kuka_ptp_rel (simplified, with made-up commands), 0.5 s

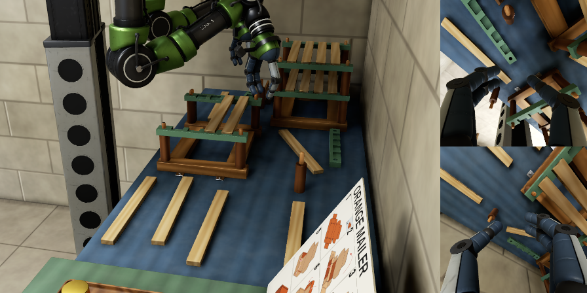R joints -24 -10 128 -42 -107 -112, 382 -164 274, 0 0 -100, -50 87 0, 35, tips 0 -27 145, 12 25 147, -12 25 147. L joints 36 -7 113 42 -106 95, 383 356 205, 0 0 -100, 49 -87 0, 43, tips 0 31 146, 12 -30 147, -12 -30 146. Torso joints 767. Base. Camera 196 -1380 688, 5 90 -43, 100 -6 0

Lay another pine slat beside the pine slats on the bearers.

R: PTP_REL {A1 -0.10, A2 0.66, A3 1.15, A4 -0.42, A5 -1.40, A6 -1.21}
R: GRIP(35.1)
L: PTP_REL {A1 0.04, A2 0.23, A3 1.37, A4 0.32, A5 -1.23, A6 1.08}
SET_torso({t1 -35.8})
